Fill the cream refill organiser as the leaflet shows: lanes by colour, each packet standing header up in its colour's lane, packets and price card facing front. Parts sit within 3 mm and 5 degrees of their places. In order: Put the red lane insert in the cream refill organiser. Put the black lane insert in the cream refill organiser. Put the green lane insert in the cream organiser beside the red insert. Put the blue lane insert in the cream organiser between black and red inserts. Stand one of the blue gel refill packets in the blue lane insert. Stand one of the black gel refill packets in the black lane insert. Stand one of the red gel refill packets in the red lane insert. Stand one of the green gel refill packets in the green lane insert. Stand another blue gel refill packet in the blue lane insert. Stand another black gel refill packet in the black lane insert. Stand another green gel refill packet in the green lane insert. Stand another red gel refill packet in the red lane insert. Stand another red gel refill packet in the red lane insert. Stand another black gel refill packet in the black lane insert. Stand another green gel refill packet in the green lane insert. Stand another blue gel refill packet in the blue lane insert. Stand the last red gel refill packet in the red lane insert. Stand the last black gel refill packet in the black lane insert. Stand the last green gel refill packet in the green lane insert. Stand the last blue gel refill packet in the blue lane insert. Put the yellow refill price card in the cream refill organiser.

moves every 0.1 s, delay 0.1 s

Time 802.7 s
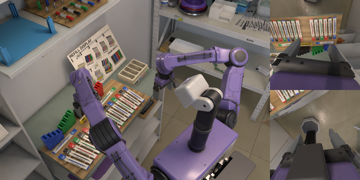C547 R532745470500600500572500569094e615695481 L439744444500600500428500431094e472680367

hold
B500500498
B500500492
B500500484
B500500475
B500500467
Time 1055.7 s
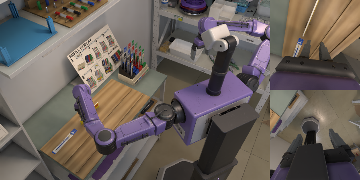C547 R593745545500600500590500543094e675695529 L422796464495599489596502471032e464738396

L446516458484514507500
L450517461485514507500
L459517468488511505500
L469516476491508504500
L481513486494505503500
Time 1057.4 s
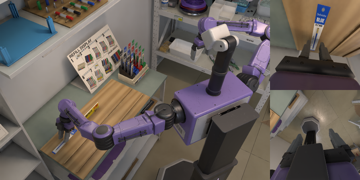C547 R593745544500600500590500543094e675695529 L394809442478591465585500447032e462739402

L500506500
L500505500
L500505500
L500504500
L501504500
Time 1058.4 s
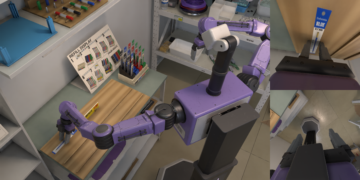C547 R593745545500600500590500543094e675695529 L394813442477591465584500446032e461740403

hold
hold
hold
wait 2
L500500500500500500490
hold
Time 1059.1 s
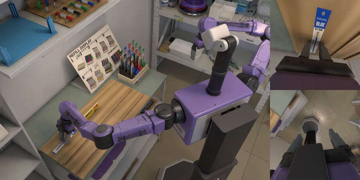C547 R593745545500600500590500543094e675695529 L394813442477591465584500446027e461740403

hold
L500499500
L500496500
L500492500
L500488500
L500486500
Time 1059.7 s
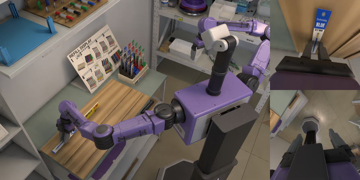C547 R592745545500600500590500543094e675695529 L394811442477591465584500446025e462739402

L500485500
L500488500
L500491500
hold
hold
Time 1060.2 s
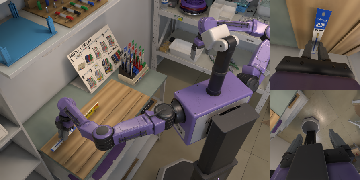C547 R593745545500600500590500543094e675695529 L394805442477591465584500446025e462739401

hold
L505497505501498500500
L510493510503496500500
L520485520507494499500
L528479528510491498500
L537473537514488497500
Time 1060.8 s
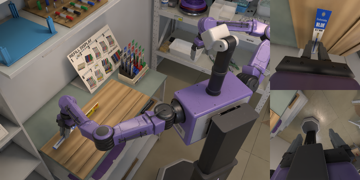C547 R592745545500600500590500543094e675695529 L397803445479592467586502450025e462739400

L542469543516486496500
L545466546517485496500
L545465547516485496500
L546465547516485496500
L546465548517485496500
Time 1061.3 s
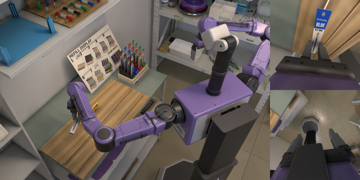C547 R593745545500600500590500543094e675695529 L416788465488599488595508470025e463738398

L546465548517485496500
L545465548517485496500
L545464548518485496500
L545465548518485496500
L545467548518486497500
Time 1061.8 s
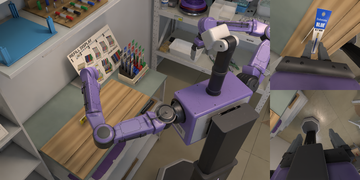C547 R593745545500600500590500543094e675695529 L437772487493599513600507497025e462736401

L545471549517485498500
L545478550518485500500
L546486551518485503500
L546494552518484506500e493495529
L547500553518484508500
